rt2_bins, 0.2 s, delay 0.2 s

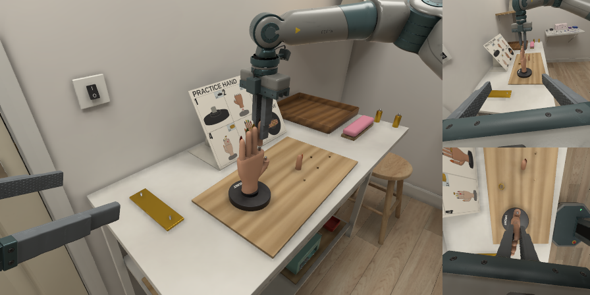R 633 -257 221, 1 0 -100, -99 15 -1, 16. L 610 211 310, 18 -92 -36, -98 -19 0, 128. Base. Camera 257 271 555, 61 -61 -51, -72 -70 -3

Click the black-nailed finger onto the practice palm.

0 128 128 125 128 128 128 255 128 128 128 128 128 128 0 128 128 128
